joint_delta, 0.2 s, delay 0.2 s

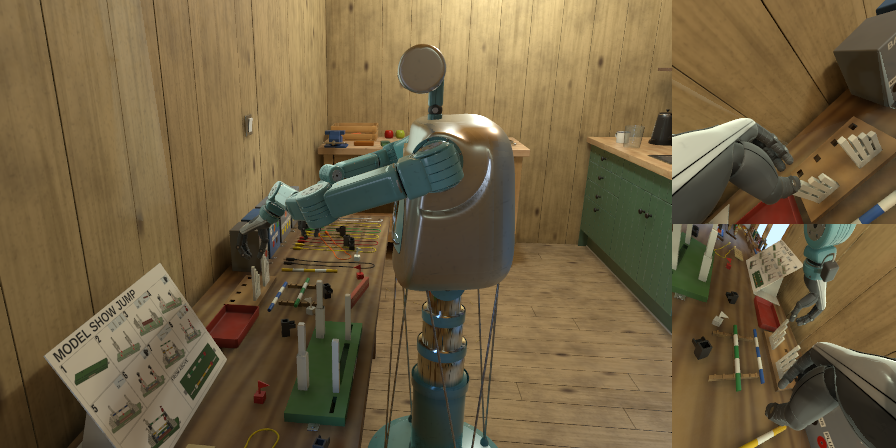R joints 46 67 -60 112 71 -45 -5, 441 -260 163, 0 0 -100, 71 71 0, 14, tips 15 27 124, 16 67 125, 6 44 74. L joints 73 -4 -85 59 33 -70 71, 582 -57 161, -1 0 -100, -100 0 1, 18, tips 15 -31 124, 21 -64 125, 4 -64 125. Torso joints 363. Base. Camera 119 1381 725, 13 -94 -30, -99 -14 -1

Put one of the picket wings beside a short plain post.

R500500499502497500502501t500500500i500500500m500500500 L495497498493494508502502t500500500i500500500m500501501
